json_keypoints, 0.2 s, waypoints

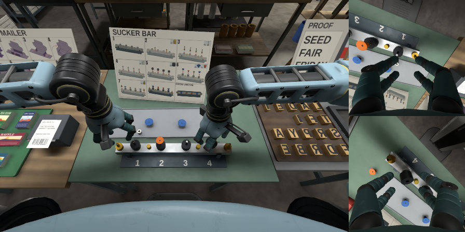R 311 -124 131, -6 -12 -99, -68 74 -5, 52, tips 19 -34 131, 19 34 131, -19 34 131, -19 -34 131. L 309 168 163, 0 1 -100, -32 95 0, 32, tips 18 24 131, 19 -24 131, -19 -25 131, -19 24 131. Base. Head 0 57. Camera 123 0 560, 54 0 -84, 0 -100 0
{"right": {"points": [318.2, -108.9, 249.4, 335.3, -150.2, 132.4, 286.9, -97.4, 128.7], "thumb": [18.6, -33.9, 131.3], "index": [18.6, 34.1, 131.2], "middle": [-18.6, 33.7, 131.0], "ring": [-18.6, -34.0, 131.2]}, "left": {"points": [308.8, 166.8, 283.5, 301.1, 192.3, 163.6, 317.5, 142.8, 163.4], "thumb": [18.3, 24.0, 131.0], "index": [18.6, -24.3, 131.2], "middle": [-18.6, -24.6, 130.7], "ring": [-18.6, 23.7, 131.0]}, "base": [0.0, 0.0, 0.000], "head": [-0.002, 1.000]}

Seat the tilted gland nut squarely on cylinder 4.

{"right": {"points": [325.4, -91.7, 248.6, 346.9, -131.6, 131.8, 279.3, -108.0, 133.3], "index": [18.6, 34.5, 130.8], "middle": [-18.6, 34.0, 131.0], "ring": [-18.6, -34.1, 131.2]}, "left": {"points": [309.6, 166.4, 283.4, 301.7, 192.1, 163.6, 318.2, 142.3, 163.3], "thumb": [19.0, 24.9, 131.2], "index": [18.6, -24.2, 131.2], "middle": [-18.6, -24.0, 130.3], "ring": [-18.6, 24.0, 131.1]}, "base": [-0.3, 0.1, 0.000], "head": [-0.004, 1.000]}
